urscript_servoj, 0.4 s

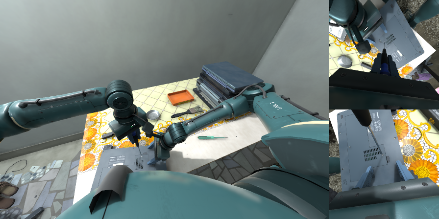R joints 71 43 -113 119 47 -33 17, 342 -41 39, 15 56 -82, 97 -25 1, 66. L joints 84 17 -88 110 85 -92 -65, 358 1 190, 0 0 -100, -38 92 0, 17. Torso joints 383. Base. Head -20 45. Camera 105 -28 573, 67 -24 -71, -34 -94 0
servoj([1.2429, 0.7538, -1.9715, 2.0841, 0.8214, -0.5805, 0.3017]) # right
rq_move(103) # right
servoj([1.4692, 0.2985, -1.5330, 1.9134, 1.4836, -1.6140, -1.1387]) # left
rq_move(217) # left
set_torso([0.383])
set_base([0.000, 0.000, 0.0000])
set_head([-0.3506, 0.7843])

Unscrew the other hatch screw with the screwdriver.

servoj([1.2368, 0.7508, -1.9699, 2.0806, 0.8101, -0.5849, 0.3069]) # right
servoj([1.4348, 0.3063, -1.5102, 1.9242, 1.4595, -1.6346, -0.1423]) # left
rq_move(255) # left
set_base([0.000, 0.000, 0.0002])
